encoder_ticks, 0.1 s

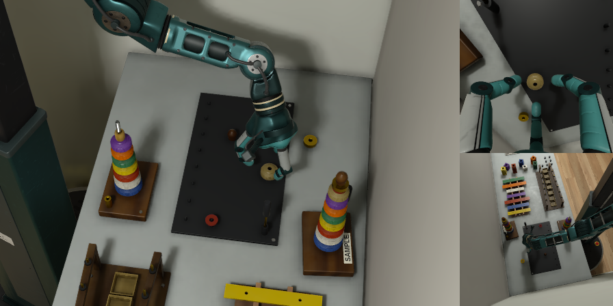R joints 71 23 53 -38 -55 -112, 178 -448 55, 0 0 -100, 53 85 0, 60, tips 0 -38 153, 33 19 152, -33 19 152. Torso joints 830. Base. Camera -667 -820 1332, 52 28 -81, 49 -87 1
2851,2312,2646,1615,1421,774,60,0,-38,153,33,19,152,-33,19,152,830,0,0,2048

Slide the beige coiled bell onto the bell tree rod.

2849,2317,2630,1610,1437,783,60,0,-38,152,32,18,152,-33,19,152,830,0,0,2048
